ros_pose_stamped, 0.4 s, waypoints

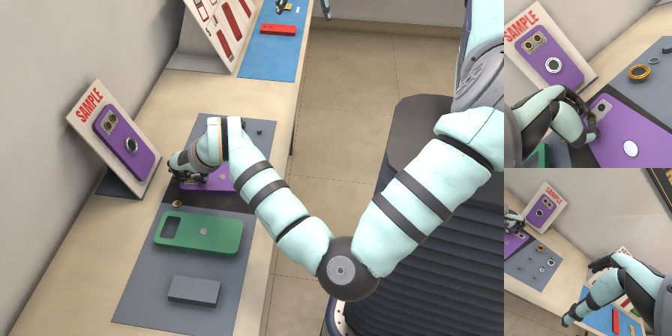R 407 -34 272, 0 0 -100, 100 0 0, 81, tips 13 -10 103, 18 89 104, 3 89 105. L 549 245 10, 2 -21 -98, -99 -11 1, 5, tips 15 -26 91, 15 -50 92, 5 -38 52. Camera 209 797 660, 25 -67 -70, -94 -35 0
right_pose: {position: {x: 0.4068, y: -0.0340, z: 0.2719}, orientation: {x: 0.707, y: 0.707, z: 0.000, w: 0.001}}
right_gripper: {position: 0.0806}
right_thumb: {thumb_x: 0.0126, thumb_y: -0.0103, thumb_z: 0.1033}
right_index: {index_x: 0.0178, index_y: 0.0890, index_z: 0.1043}
right_middle: {middle_x: 0.0034, middle_y: 0.0895, middle_z: 0.1053}
left_pose: {position: {x: 0.5492, y: 0.2447, z: 0.0095}, orientation: {x: 0.740, y: -0.665, z: 0.076, w: 0.072}}
left_gripper: {position: 0.0055}
left_thumb: {thumb_x: 0.0146, thumb_y: -0.0259, thumb_z: 0.0911}
left_index: {index_x: 0.0150, index_y: -0.0498, index_z: 0.0923}
left_middle: {middle_x: 0.0055, middle_y: -0.0382, middle_z: 0.0523}

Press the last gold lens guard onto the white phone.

right_pose: {position: {x: 0.4070, y: -0.0343, z: 0.2717}, orientation: {x: 0.707, y: 0.707, z: 0.000, w: 0.001}}
right_thumb: {thumb_x: 0.0126, thumb_y: -0.0102, thumb_z: 0.1033}
left_pose: {position: {x: 0.5490, y: 0.2456, z: 0.0181}, orientation: {x: 0.740, y: -0.665, z: 0.075, w: 0.072}}
left_gripper: {position: 0.0132}
left_thumb: {thumb_x: 0.0145, thumb_y: -0.0205, thumb_z: 0.0910}
left_index: {index_x: 0.0141, index_y: -0.0574, index_z: 0.0922}
left_middle: {middle_x: 0.0055, middle_y: -0.0372, middle_z: 0.0563}
